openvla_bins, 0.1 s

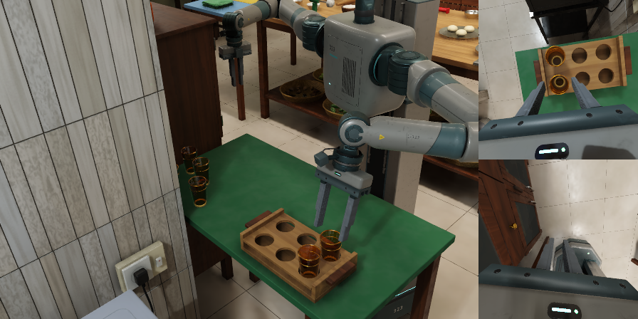R -8 -330 2031, 7 85 52, 90 -27 33, 22. L 225 169 1165, -13 92 37, -65 -36 67, 67. Base. Camera 1648, -7 -85 -52

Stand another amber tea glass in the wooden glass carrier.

128 128 128 128 128 128 44 125 126 129 128 128 128 141 128 128 128
